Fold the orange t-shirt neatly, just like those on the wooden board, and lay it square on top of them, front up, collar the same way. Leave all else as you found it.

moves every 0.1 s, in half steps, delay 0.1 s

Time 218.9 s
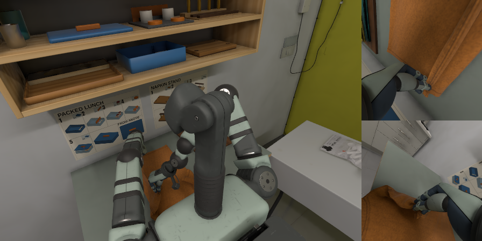C534 R468681383497600501401497512000t513533606i518545606m504543607r489538603e538584402 L429694446434575507434447447000t514468606i521456606m505457608r490462602e454621364

R524526515499508493500
R522526514499508493500
R520526513501506494500
R517524512500506496500
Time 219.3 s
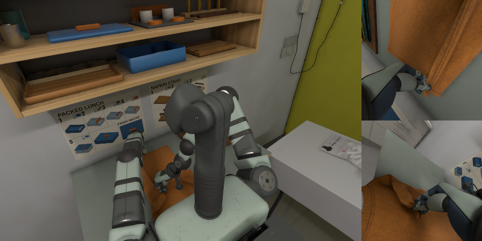C534 R473687387501600500402501518000t513533606i518545606m504543607r489538603e539587404 L429694446434575507434447447000t514468606i521456606m505457608r490462602e454621364

R514522508500506496500
R510516507
R507510503501502498500
hold
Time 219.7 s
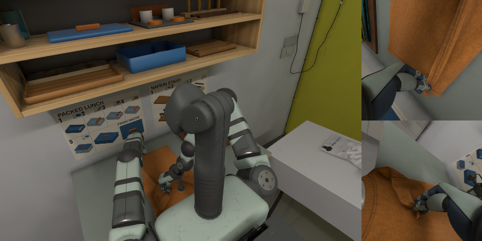C534 R477692389505600500403505522000t513533606i518545606m504543607r489538603e539590406 L429694446434575507434447447000t514468606i521456606m505457608r490462602e454621364

hold
hold
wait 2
R502498501
R502498505
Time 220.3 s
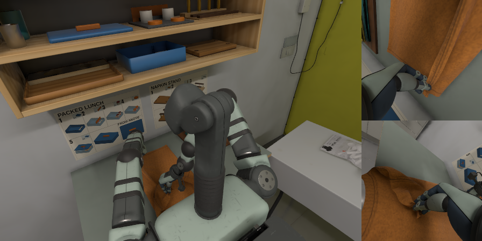C534 R477693390505600500403505523000t513533606i518545606m504543607r489538603e539590407 L429694446434575507434447447000t514468606i521456606m505457608r490462602e454621364

R505498509498498499500
R507498510498496499500
R506498511
R506498511500498500500
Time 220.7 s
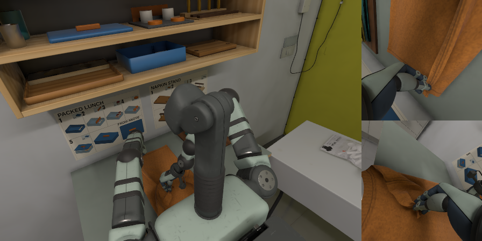C534 R478693392506600499402506521000t513533606i518545606m504543607r489538603e542591408 L429694446434575507434447447000t514468606i521456606m505457608r490462602e454621364

R507502510498498499500
R507504510499498497500
R505504509501498498500
R502502505
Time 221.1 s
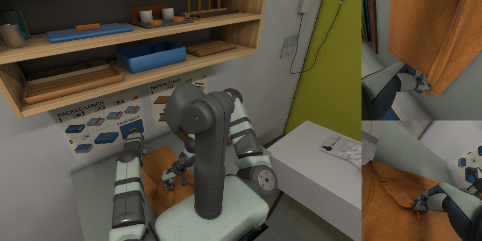C534 R480693395506600498402507519000t513533606i518545606m504543607r489538603e545592409 L429694446434575507434447447000t514468606i521456606m505457608r490462602e454621364

R502502501
R501500498
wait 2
Lt500478493i496511496m499508496r500498500
Lt499491497i497503498m498500497r499492501
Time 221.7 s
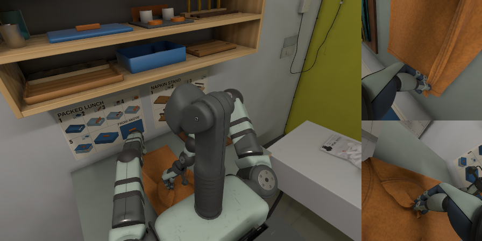C534 R480694396507600499402507519000t513533606i518545606m504543607r489538603e546592410 L429694446434575507434447447000t514468606i521456606m505457608r490462602e454621364

Lt499505499i497492500m498488500r499487501
Lt499510498i499487500m500487498r500486500
Lt500511497i499485499m500487498
Lt500508498i500491498m500494498r501492499
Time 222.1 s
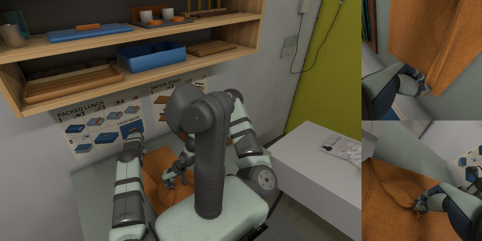C534 R480694396507600499402507519000t513533606i518545606m504543607r489538603e545592410 L429694446434575507434447447013t513473605i518448606m503446606r489449603e454621364

Lt500503499i500497499m500498499
Lt500501501i500501500m500501500r500497500
Lt500500501
hold
hold
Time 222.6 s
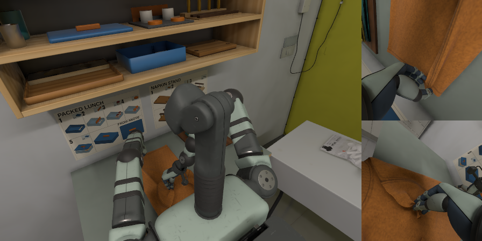C534 R480694396507600499402507519000t513533606i518545606m504543607r489538603e545592410 L429694446434575507434447447022t513478605i518443605m503443605r489443602e454621364

hold
L500496496501500498500
L500494496502500495500
L498490495505498489500
L496486494508498482500
L494484493510500478500
